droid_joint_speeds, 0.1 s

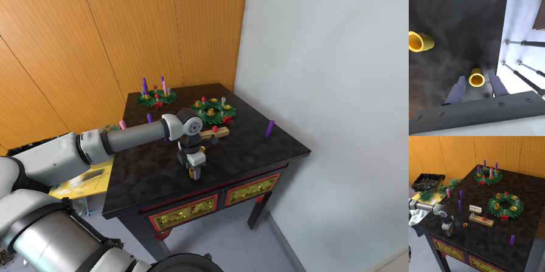R joints -53 107 80 128 70 87 -2, 591 -92 30, 0 0 -100, -96 -26 0, 50. Torso joints 666. Base. Head -18 38. Camera 252 -27 470, 75 -25 -62, -31 -95 0

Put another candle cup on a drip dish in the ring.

[0.00, 0.00, 0.00, 0.00, 0.00, 0.00, 0.00, 0.54, 0.000, 0.000, 0.000, 0.00, 0.00, 0.00]
